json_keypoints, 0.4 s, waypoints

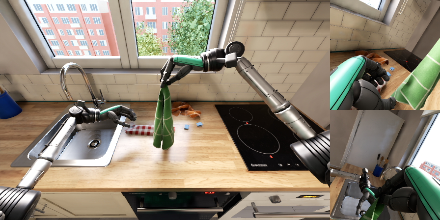R 473 1 533, -11 61 -79, 26 78 56, 0, tips 16 46 125, 28 50 126, 4 48 127, -13 47 122, -27 49 110. L 505 160 327, -35 -84 -42, -88 45 -17, 33, tips 15 -23 125, 21 -71 125, 4 -71 125, -12 -71 122, -27 -73 109. Base. Head 0 39. Camera 88 0 734, 77 0 -63, 0 -100 0
{"right": {"points": [486.0, -71.3, 628.0, 469.9, -6.4, 527.8, 475.1, 9.2, 539.1], "thumb": [16.0, 46.4, 124.6], "index": [27.9, 50.0, 125.6], "middle": [3.6, 48.2, 126.5], "ring": [-12.9, 47.1, 121.9], "little": [-27.1, 49.2, 109.6]}, "left": {"points": [547.8, 260.7, 377.3, 481.9, 172.4, 322.7, 528.7, 148.1, 331.7], "thumb": [15.0, -22.7, 124.8], "index": [20.8, -71.0, 125.4], "middle": [3.6, -71.3, 125.3], "ring": [-12.4, -71.2, 122.0], "little": [-27.5, -73.4, 109.3]}, "base": [0.0, 0.0, 0.000], "head": [0.001, 0.680]}

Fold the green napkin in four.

{"right": {"points": [498.2, -66.1, 628.3, 468.4, -6.6, 527.9, 469.6, 9.8, 539.3], "thumb": [17.9, 70.3, 113.5], "index": [19.8, 36.0, 120.1], "middle": [4.7, 39.9, 122.0], "little": [-27.0, 49.1, 109.6]}, "left": {"points": [557.4, 253.8, 375.1, 487.3, 168.3, 321.3, 533.5, 142.1, 329.7], "thumb": [14.9, -22.8, 124.8], "index": [20.8, -70.9, 125.4], "middle": [3.7, -72.0, 125.2], "ring": [-12.4, -70.7, 121.8], "little": [-27.9, -73.5, 108.8]}, "head": [0.003, 0.681]}
